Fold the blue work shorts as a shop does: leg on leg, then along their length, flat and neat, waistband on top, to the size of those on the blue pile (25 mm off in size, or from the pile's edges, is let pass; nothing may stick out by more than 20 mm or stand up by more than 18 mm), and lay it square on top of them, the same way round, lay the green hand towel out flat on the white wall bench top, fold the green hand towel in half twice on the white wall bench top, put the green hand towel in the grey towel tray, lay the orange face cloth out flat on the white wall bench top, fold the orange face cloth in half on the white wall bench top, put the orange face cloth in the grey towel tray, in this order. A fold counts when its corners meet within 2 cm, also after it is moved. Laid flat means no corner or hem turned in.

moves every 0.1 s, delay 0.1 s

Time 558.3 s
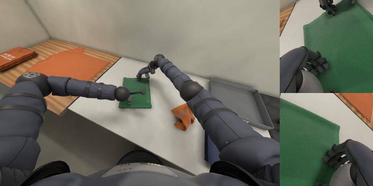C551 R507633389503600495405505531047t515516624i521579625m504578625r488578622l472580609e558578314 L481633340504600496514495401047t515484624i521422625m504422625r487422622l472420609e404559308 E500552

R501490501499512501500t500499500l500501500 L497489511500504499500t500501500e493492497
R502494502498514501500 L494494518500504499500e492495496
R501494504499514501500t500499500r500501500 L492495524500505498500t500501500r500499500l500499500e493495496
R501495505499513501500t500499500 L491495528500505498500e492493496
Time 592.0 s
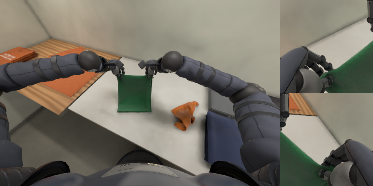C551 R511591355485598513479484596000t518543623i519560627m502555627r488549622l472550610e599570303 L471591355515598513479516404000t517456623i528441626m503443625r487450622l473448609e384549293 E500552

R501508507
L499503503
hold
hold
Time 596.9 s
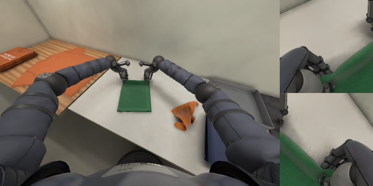C551 R511633387485596475479522595015t513531624i520560624m504561625r488561622l472563609e572579312 L471633388516595474479478405014t514469624i521441625m504439625r487439622l473437609e415565312 E500552

R499500503i501504501 L501500503t501502500l500496500
R498500503t502496501i501505501m500506501r500506500l500506500 L502500503t501504500i500494501m500494500r500494500l500494500
R499500503m500504500 L501500503i500496500
R499500503t500495500i500506500m500506500r500506500l500506500 L501500503t500505500i500494500m500494500r500494500l500494500
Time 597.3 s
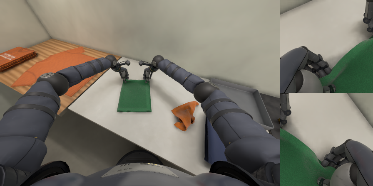C551 R511633389485596475479522595025t515527624i521566625m504567625r488567622l472569609e570578312 L472633390516595474479478405024t515473624i521434626m504434625r487433622l473431609e417566312 E500552

R500500503t500496500m500504500r500504500 L501500503
R499500503t500494500i500506500m500506500r500506500l500506500 L501500503t500506500i500494500m500494500r500495500l500494500
R499500503 L501500503
R499500503t500494500i500506500m500506500r500506500l500505500 L501500504t500506500i500494500m500494500r500494500l500495500
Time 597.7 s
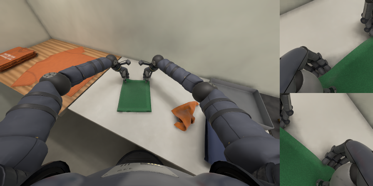C551 R511633390485596475479522595037t515521625i521573625m504573625r488573622l472575610e568578313 L472633391516595474479478405036t515478624i521428626m504427625r487427622l472424610e418566313 E500552

R499500504i500504500 L500500504
R499500504t500494500i500506500m500505500r500505500l501505500 L500500503t500506500i500494500m500494500r500494500l500495500
R500500503 L501500503m500496500
R499500502t500496500i500504500m500504500r500504500l500504500 L501500502t500504500i500496500m500497500r500496500l500496500
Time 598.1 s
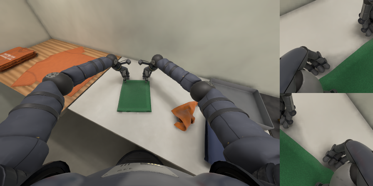C551 R510633392485596475480522595048t515515625i521579625m504579625r487579622l472581610e567577313 L472633392516595474479478405048t515484624i521421626m504421625r487421622l472419610e420566313 E500552

R500500502m500502500r500502500 L501500501
L500500501i500499500m500499500
hold
hold
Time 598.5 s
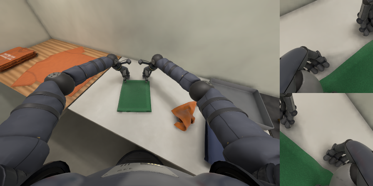C551 R510633393485596475479522595054t514513624i521581625m504581625r487582622l472584610e566577313 L472633393516595474479478405053t515487624i521419626m504419625r487418622l472416610e421566314 E500552

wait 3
R500494500500497500500t501504500i500498500m500499500r500499500l500499500 L506492490502507500500t501496500i500502500m500501500r500502500l500502500
R500488499501495500500t501509499i500496500m500498500r500497500l500497500 L513484480504514500500t501491499i500504499m500502499r500503500l500503500
R500486498502494501500t501504500i500498500m500499500 L516481475504517499500t501496500i500502500m500501500e480491494
R500488498502494501500t501512498i500493499m500496499r500496500l500497500 L517484473504517499500t501488498i500507499m500504499r500504500l500503500e483491495
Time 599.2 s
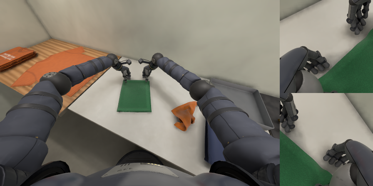C551 R510630392486596475475521595047t515518624i521579625m504580625r487580622l472582610e567576313 L476629388512596476467481408046t515482624i521421625m504420625r487420622l472419610e415564312 E500552

R500490499501494500500t500501500i500499500m500499500 L518487472504516500500t499500500i500501500m500501500
R500492499501494500500t500508499i500495500m500497500r500497500l500497500 L518490472503516500500t500491499i500505500m500503500r500503500l500503500
R500494498502495501500t499495501i500500501m500498501l500498500 L517492472503516499500t499505501i500500501m500502501
R501495498502494501500t500501500i500498500m500499500r500498500l500498500 L518494471503515499500t500498500i500502500m500501500r500502500l500502500
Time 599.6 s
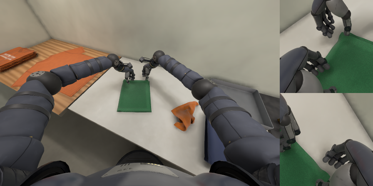C551 R510626392488596476466519592038t516524624i521575625m504578625r488576622l472579610e569575313 L483624376507598479445487417037t515476623i521425625m504422625r487423622l472422610e409563310 E500552

R501497498502492500500t499495501m500497500 L518496472503514499500t500505501m500503500
R500499498503490500500m500498500 L516498475503514499500
R500500497504487501500 L514500477503513499500
R500501496504484501500t500499500 L515501477503512500500i500499500e498499499
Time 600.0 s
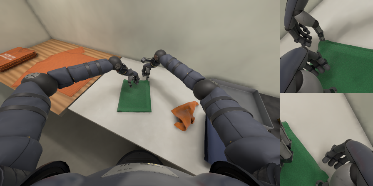C551 R511625391490597479454515588040t515520624i521574625m504575625r488575622l472577610e570576313 L490623365504598483429491430039t515480624i521426625m504425625r487425622l472423610e407564309 E500552

R501500496504483501500 L516501475502512500500e500500500
R501500495505484501500 L517501473502513500500e500500500
R501500495505484501500 L517502472503513499500
R501501495505483501500e504501499 L517502472503512499500
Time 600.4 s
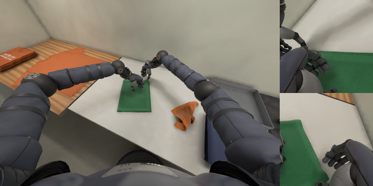C551 R511625389493598483434508575040t515519624i521574625m504575625r488575622l472577610e572577312 L497623354502599487417494445039t515480624i521426625m504426625r487425622l472423610e407563309 E500552

R501501494504483501500e503500499 L517502472502512499500
R502501494504484501500e502502499 L517502472502512500500
R502501494505484502500e502504499 L517503473503512500500
R502501494505483501500 L516503474503513499500
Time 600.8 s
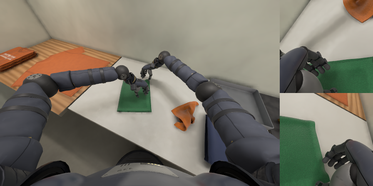C551 R512626387495599489418502556040t515519624i521574625m504575625r488575622l472577610e573578312 L505624342500600491408497460039t515480624i521426625m504426625r487425622l472423610e409565309 E500552

R501501494505483501500 L515503476503513499500
R500501495504484501500 L513503479503512499500
R501502496504484501500 L511503482503512500500
R501501497505483501500 L509503485503512500500
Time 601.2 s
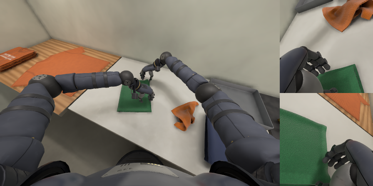C551 R512627385496600495406498534040t515519624i521574625m504574625r488575622l472577610e572579312 L511626332500600496402499478039t515480624i521426625m504426625r487425622l472423610e411566310 E500552

R500501497505483501500 L507503489502512500500
R500503497504485501500 L504505493502512499500
R500514499502491500500 L502515497502507499500
R500524500501496500500 L500524499e504510499
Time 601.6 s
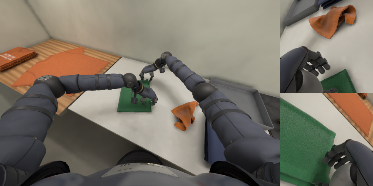C551 R512628384495600500401495512040t515519624i521574625m504574625r488575622l472577610e568579312 L513628328500600500400500496039t515480624i521426625m504426625r487425622l472423610e413569310 E500552

R500519500 L500518500
L500506500500500500500
L500500500
hold
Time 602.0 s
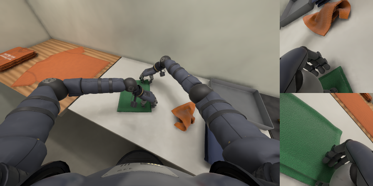C551 R512634384495600500401495510040t515519624i521574625m504574625r488575622l472577610e566580312 L513634328500600500400500496039t515480624i521426625m504426625r487425622l472423610e414571310 E500552

hold
R500502500500500499500 L500502500
R500504500500500498500 L500504500
R499504500 L500504500
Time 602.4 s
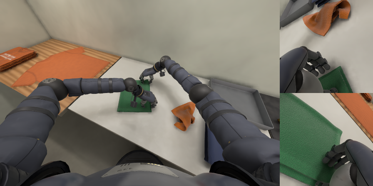C551 R512635384496600500401496510040t515519624i521574625m504574625r488575622l472577610e566580312 L513634328500600500400500496039t515480624i521426625m504426625r487425622l472423610e414571310 E500552

R499503500r500497500l500497500 L499503500t500498500i500503500m500502500r500503500l500503500
Rt501508499i500497500m500498500r500494500l500493500 Lt500493499i500502500m500501500r500505500l500505500
R499500500t501518496i500491498m500495498 L498501500t500497500m500503500r500504500l500502500
R497500500t503530491i499485496m500492497r500496500 L497500500t500496499i500501500m500501500r500504500l500504500
